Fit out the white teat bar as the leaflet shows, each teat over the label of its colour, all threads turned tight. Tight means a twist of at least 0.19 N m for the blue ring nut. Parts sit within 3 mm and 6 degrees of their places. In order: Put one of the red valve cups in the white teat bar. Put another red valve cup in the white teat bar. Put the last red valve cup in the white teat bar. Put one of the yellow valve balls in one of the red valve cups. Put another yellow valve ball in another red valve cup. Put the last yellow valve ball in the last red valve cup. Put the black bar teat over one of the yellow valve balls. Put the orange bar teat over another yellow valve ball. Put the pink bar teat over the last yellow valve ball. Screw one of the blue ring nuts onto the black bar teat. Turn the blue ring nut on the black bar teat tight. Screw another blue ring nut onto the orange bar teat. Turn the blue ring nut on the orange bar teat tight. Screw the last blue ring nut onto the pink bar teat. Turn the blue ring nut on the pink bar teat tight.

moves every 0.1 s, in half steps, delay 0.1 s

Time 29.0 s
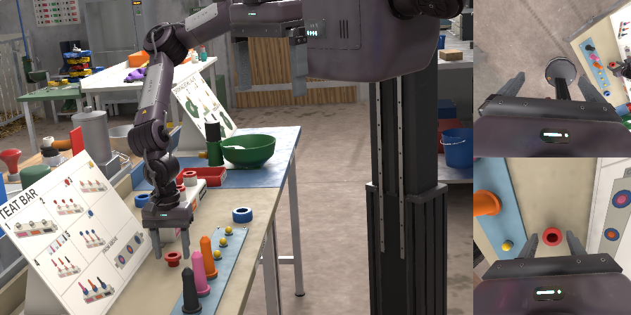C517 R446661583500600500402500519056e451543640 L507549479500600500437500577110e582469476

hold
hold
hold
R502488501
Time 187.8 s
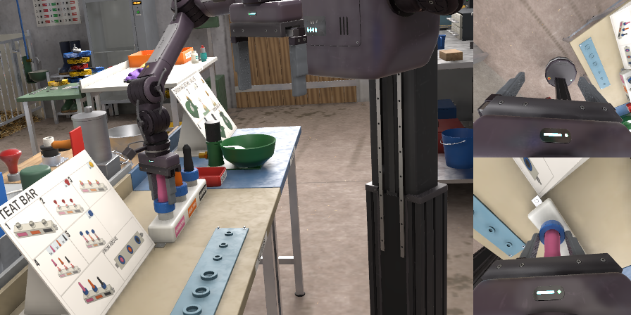C517 R438643629500600501439500579052e468522675 L507549479500600500437500577110e582468476

R502498497499606502500
R501498498500606500500
R501498498500602500500
R501498498499570502500
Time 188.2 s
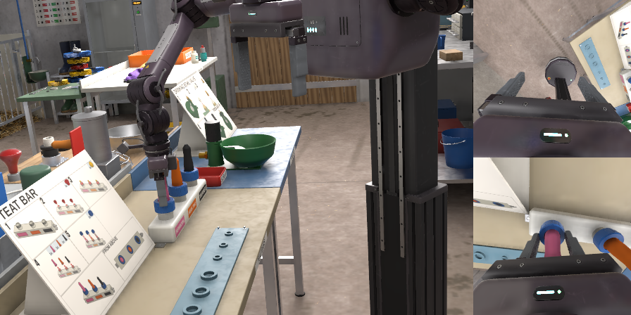C517 R438643629501600500513499599052e468522675 L507549479500600500437500577110e582468476

R501498498499528502500
hold
hold
R501498498500500500511
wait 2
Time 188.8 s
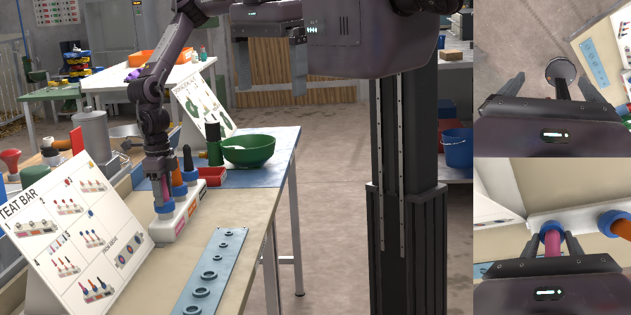C517 R438643629501600500526499597052e468522675 L507549479500600500437500577110e582468476

hold
hold
hold
R503498502499488502500
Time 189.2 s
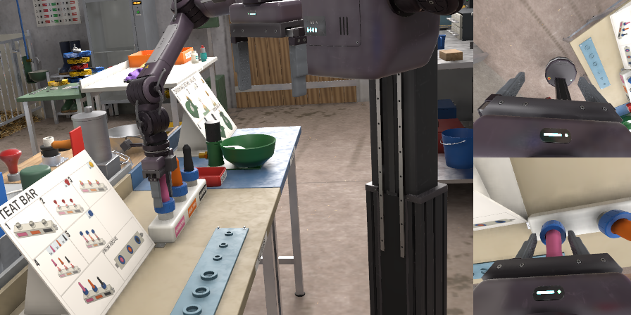C517 R438643629500600500526500597063e468522675 L507549479500600500437500577110e582468476

R503498502499464502500
R503498502500436500500
R503498499500410500500
R503498499500396500500
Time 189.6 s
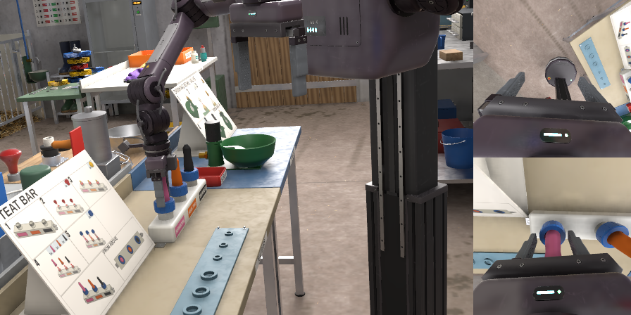C517 R438643629500600500499500600063e468522675 L507549479500600500437500577110e582468476

R503498499500392500500
R503496499500390500500
R503496499500390500500
R502498501499390502500
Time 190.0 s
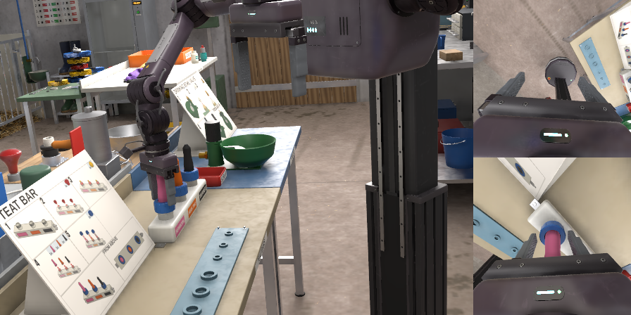C517 R438642629500600500420500560063e468522675 L507549479500600500437500577110e582468476

R502498501499390502500
R504498500500390500500
R503498499500390500500
R503498499500390500500
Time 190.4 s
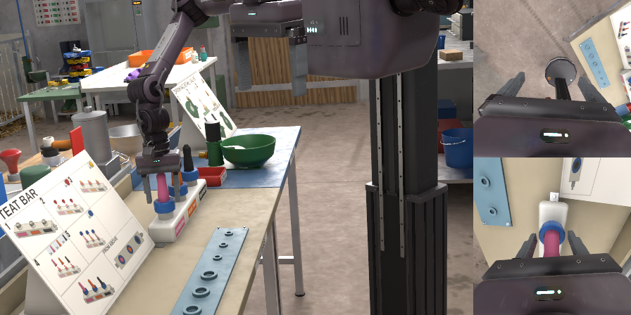C517 R438642629501600500402501480063e468521675 L507549479500600500437500577110e582468476

R503498499500390500500
R503498499499390502500
R502498501499390502500
R503498502502390501500
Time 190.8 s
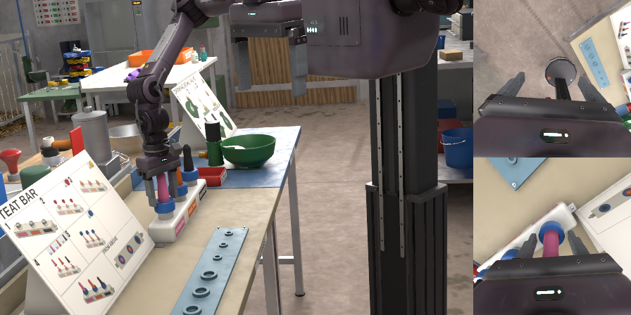C517 R438642629501600500440500420063e468522675 L507549479500600500437500577110e582468476

R503498499500390500500
R503498499500390500500
R503498499500390500500
R503498499500390500500
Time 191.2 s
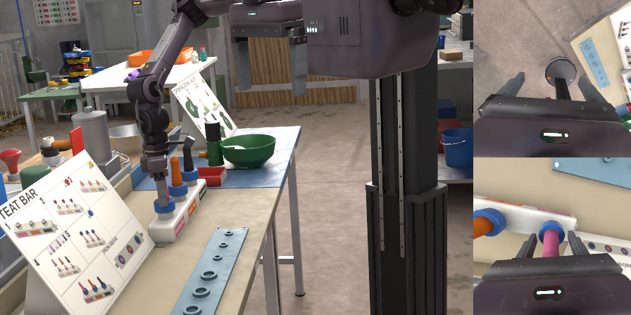C517 R438642629500600500530500405063e468522675 L507549479500600500437500577110e582468476

R503498499499390502500
R503498502499400502500
R503498502500422500500
R503498499500448500500
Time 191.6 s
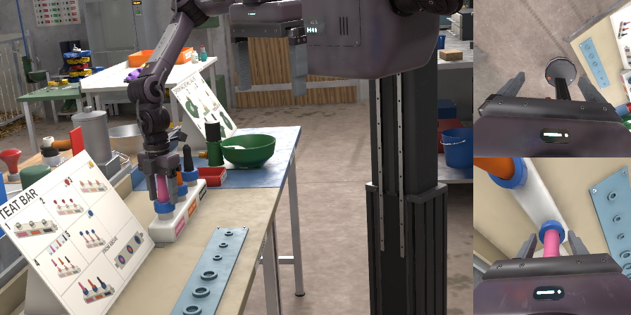C517 R438642629500600500588500453063e468521675 L507549479500600500437500577110e582468476

R502498497500476500500
hold
R503498499500500500500
hold
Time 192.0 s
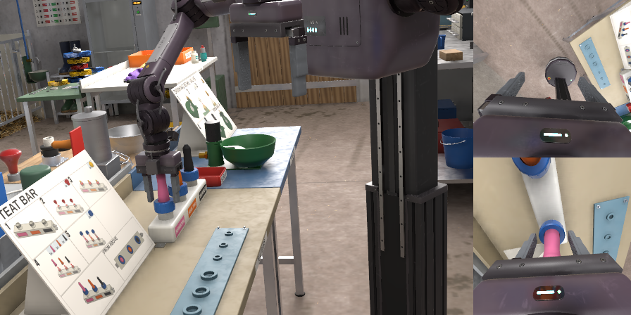C517 R438642629500600500595500469063e468522675 L507549479500600500437500577110e582468476

R503498502500500500481
hold
hold
hold
R503498499
